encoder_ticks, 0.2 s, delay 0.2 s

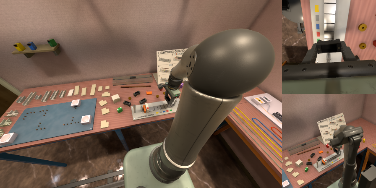R joints 4 6 -19 127 3 47 58, 375 -139 106, 0 0 -100, 99 12 0, 55. Torso joints 473. Base. Head -12 49. Camera 9 135 632, 65 -13 -75, -20 -98 0
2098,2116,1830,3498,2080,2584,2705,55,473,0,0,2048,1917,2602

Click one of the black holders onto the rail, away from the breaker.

2104,2177,1830,3532,2119,2495,2740,45,473,0,0,2048,1917,2602
